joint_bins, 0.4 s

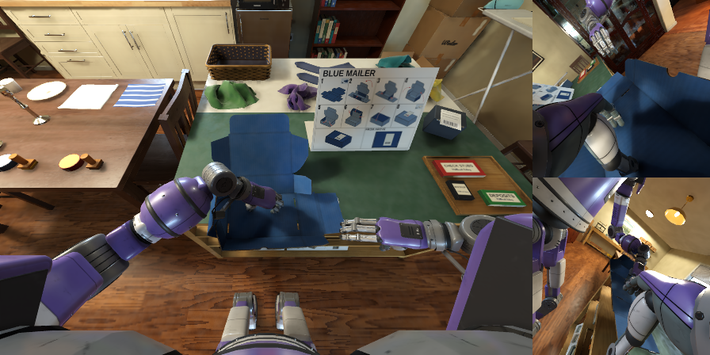R joints -30 54 16 111 117 -63 -98, 215 -265 72, 10 36 -93, 18 91 38, 96, tips 15 -22 117, 21 112 121, 4 112 122, -13 113 118. L joints 33 30 -50 105 57 -63 -48, 333 8 17, 11 -2 -99, 5 100 -2, 61, tips 16 -4 124, 20 -76 125, 4 -84 125, -13 -85 122. Torso joints 516. Base. Head 0 57. Camera 99 1 578, 54 0 -84, 0 -100 0

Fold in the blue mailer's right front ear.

123 150 109 156 98 133 140 255 128 133 131 128 127 128 128 127 128 128 127 129 128 128 128 127 128 128 127 154 128 128 128 128 128 128 128 128 128 128 128 128 129 128 128 128 128 128
